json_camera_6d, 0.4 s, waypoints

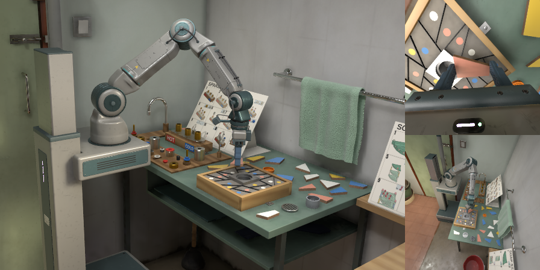R 131 90 1814, -4 96 29, 4 -29 96, 66. Base. Camera 717, 3 -96 -29
{"arm": {"position": [0.131, 0.090, 1.814], "rotation": [-0.998, -0.047, 0.031, 0.043, -0.290, 0.956], "gripper": 0.066}, "base": [0.000, 0.000, 0.000]}

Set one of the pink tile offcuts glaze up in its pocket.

{"arm": {"position": [0.203, 0.106, 1.791], "rotation": [-0.740, -0.212, 0.638, 0.672, -0.187, 0.716], "gripper": 0.063}, "base": [0.000, 0.000, 0.000]}
